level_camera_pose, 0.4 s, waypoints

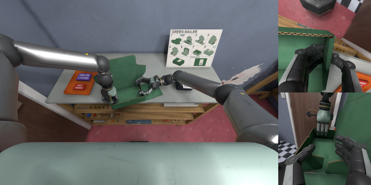R -1 558 402, -96 7 -27, -28 -21 93, 54, tips 0 -35 144, 23 36 146, 0 36 146, -23 38 146. L -197 606 330, -10 99 -3, -95 -10 -31, 4, tips 0 14 144, 23 -7 143, 0 -7 143, -23 -7 143. Base. Head 0 57. Camera 1466, 0 84 54, 100 0 0
R500640350404507473472479593054t500500500i500500500m500500500r500500500 L451652332490599497405490469004t500500500i500500500m500500500r500500500 B500500500 E500500

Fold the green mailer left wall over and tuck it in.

R500642350404506472471479594057t500496500r500499500 L451654333477597493408476469000t500474485i500507498m500507498r500508498
